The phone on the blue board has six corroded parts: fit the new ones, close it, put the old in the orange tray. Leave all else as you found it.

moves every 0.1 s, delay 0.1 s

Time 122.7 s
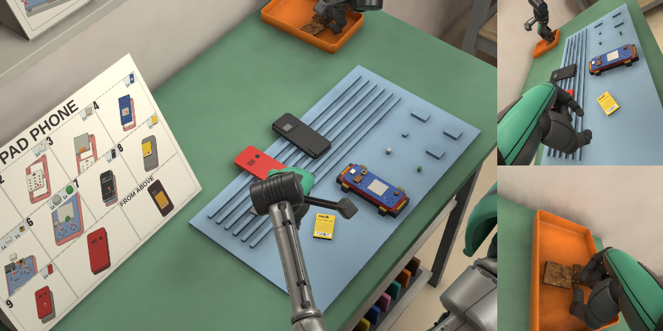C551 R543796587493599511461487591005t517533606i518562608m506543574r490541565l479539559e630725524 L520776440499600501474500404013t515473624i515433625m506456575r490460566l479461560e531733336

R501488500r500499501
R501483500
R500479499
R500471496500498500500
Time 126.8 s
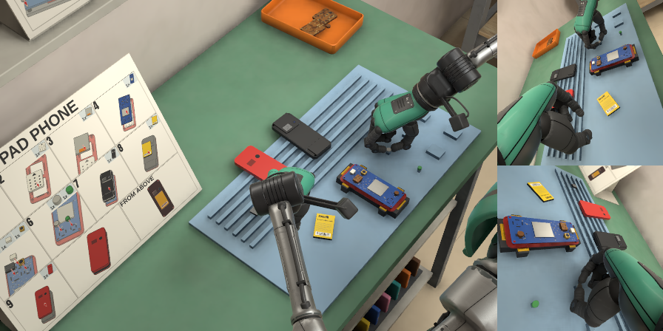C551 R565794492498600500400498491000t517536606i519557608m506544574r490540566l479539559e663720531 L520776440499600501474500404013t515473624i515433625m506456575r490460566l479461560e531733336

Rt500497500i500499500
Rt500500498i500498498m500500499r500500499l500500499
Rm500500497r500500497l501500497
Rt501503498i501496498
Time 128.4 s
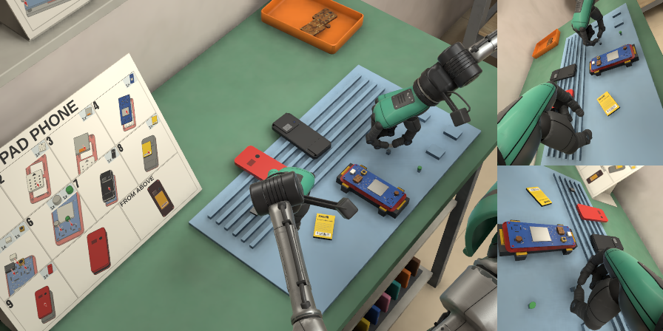C551 R565791492498600500400498491000t518535606i519555608m507544566r490541559l478541554e663718532 L520776440499600501474500404013t515473624i515433625m506456575r490460566l479461560e531733336

R501493500
R500486498
R499480490
R497479479
R495484464
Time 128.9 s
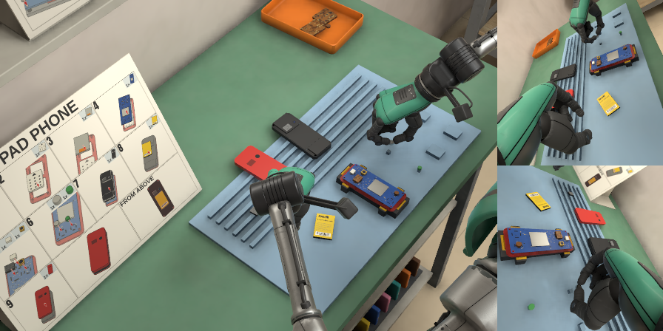C551 R565786490498600500400498491000t518535606i519555608m507544566r490541559l478541554e663716532 L520776440499600500474500404013t515473624i515433625m506456575r490460566l479461560e531733336

R494491454
R493497448e462510497
R493500450e459511494
R495504456e463513492
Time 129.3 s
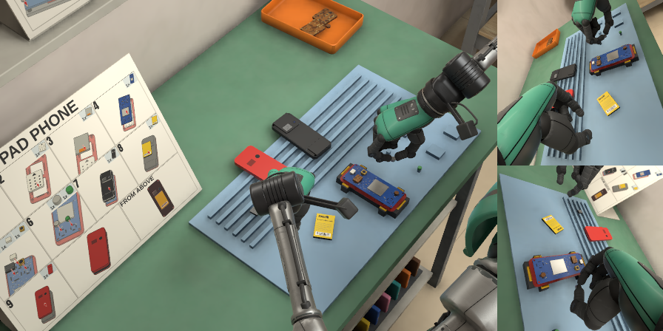C551 R563782472498600499400498491000t518535606i519555608m507544566r490541559l478541554e649720531 L520776440499600500474500404013t515473624i515433625m506456575r490460566l479461560e531733336

R496508464e470515491
R498511478e482513493
R499512491e493509496
R501509499
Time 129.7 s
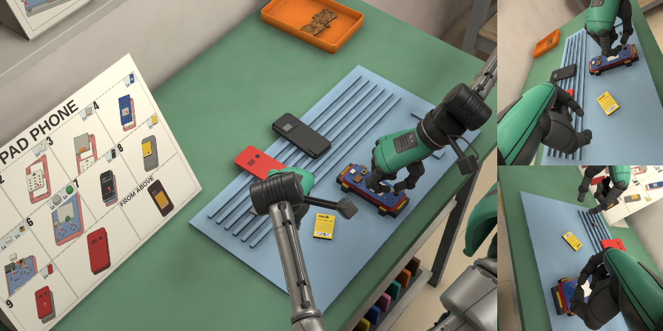C551 R562786459499600499400498491000t518535606i519555608m507544566r490541559l478541554e641725528 L520776440499600501474500404013t515473624i515433625m506456575r490460566l479461560e531733336

hold
hold
hold
R500503500r500501499
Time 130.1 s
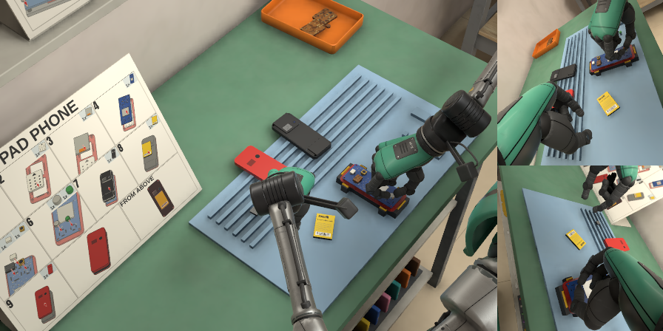C551 R562788459498600499400498491000t518535606i519555608m507544566r490541559l478541554e641725528 L520776440499600501474500404013t515473624i515433625m506456575r490460566l479461560e531733336

R500507499t500504498m500501499
R500508499i500496498l500500499
R499507499r500501499
R500505500t501505498m500500499
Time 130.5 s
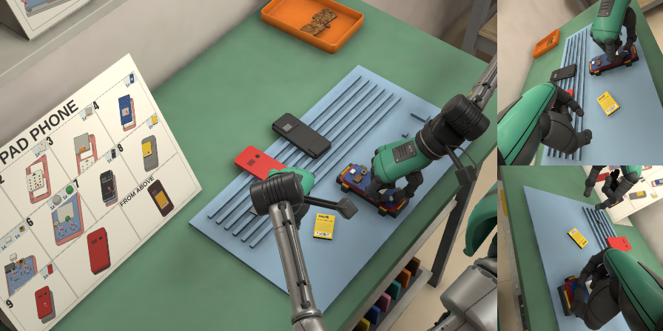C551 R562790459498600499400498491000t517535606i519555608m507545565r490542558l478541553e641727527 L520776440499600500474500404013t515473624i515433625m506456575r490460566l479461560e531733336

R501505500r500500499
R500504500
hold
R500502500
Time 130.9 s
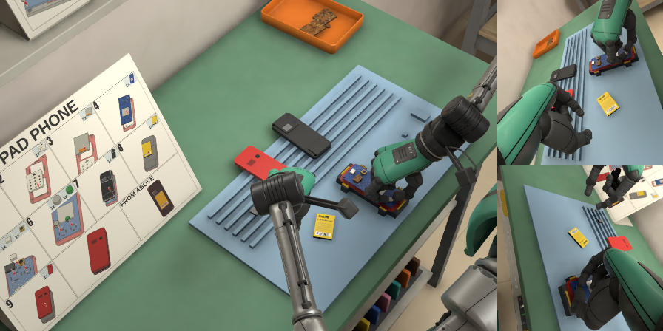C551 R562791459498600499400498491000t517535606i519555607m507545565r490542558l478541553e641727527 L520776440499600501474500404013t515473624i515433625m506456575r490460566l479461560e531733336

R500500500t501503499i501497499
R500499500t500501500i500499500
Rt500499500i500501500
Rt500498500
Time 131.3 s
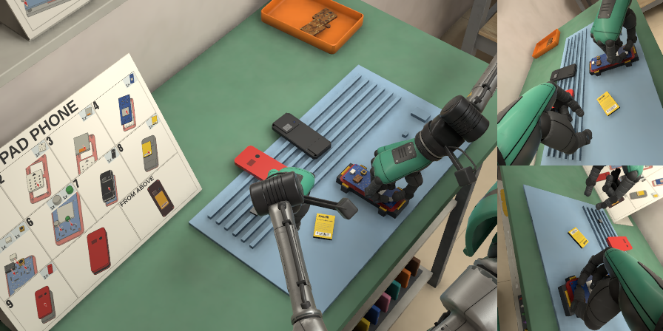C551 R562790459498600499400498491000t517534606i519555608m507545565r490542558l478541553e641727527 L520776440499600501474500404013t515473624i515433625m506456575r490460566l479461560e531733336

Rt500497500i500503500
Rt500497500i499506500m500500502r500500502l500500502
Rt500499500i499506500m500499506r500500503
Rm500499507r500500504l501498503
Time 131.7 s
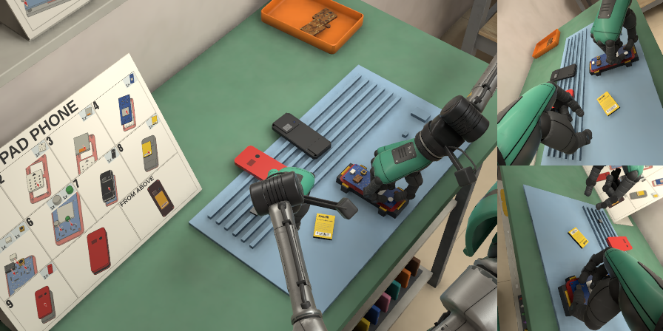C551 R562790459498600499400498491006t517531606i518560608m507544567r490542559l478541554e641727527 L520776440499600501474500404013t515473624i515433625m506456575r490460566l479461560e531733336

Rm500500506r500500503l501498503
Rm500499503l501499504
Rm500500502r500500502l500500504
Rr500500502l500500502
